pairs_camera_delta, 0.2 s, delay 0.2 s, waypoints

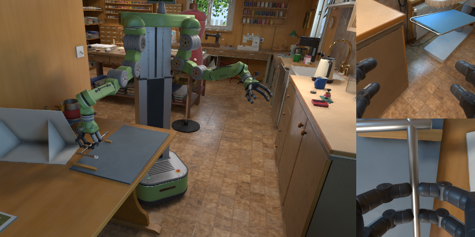R -441 147 1219, -6 94 34, -97 -13 19, 4, tips 18 -11 130, 18 9 129, -18 10 129, -18 -10 130. L 477 -116 1406, 35 78 -52, -91 13 -40, 101, tips 18 59 147, 18 -58 147, -18 -58 147, -18 58 147. Base. Camera 706, 5 -92 -40

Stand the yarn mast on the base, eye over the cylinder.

R: position x=+40 y=-84 z=-36 rotation rx=-12.2 ry=-17.9 rz=-7.2 grip=-4 thumb thumb_x=+0 thumb_y=+6 thumb_z=-4 index index_x=+0 index_y=-11 index_z=-7 middle middle_x=+0 middle_y=-12 middle_z=-7 ring ring_x=+0 ring_y=+13 ring_z=-8 | L: position x=-73 y=+21 z=-51 rotation rx=-10.4 ry=+23.7 rz=+8.9 grip=-27 thumb thumb_x=+0 thumb_y=-11 thumb_z=+0 index index_x=+0 index_y=+19 index_z=-6 middle middle_x=+0 middle_y=+17 middle_z=-5 ring ring_x=+0 ring_y=-17 ring_z=-5 | base forward=+0 left=+0 turn_left=+0.1
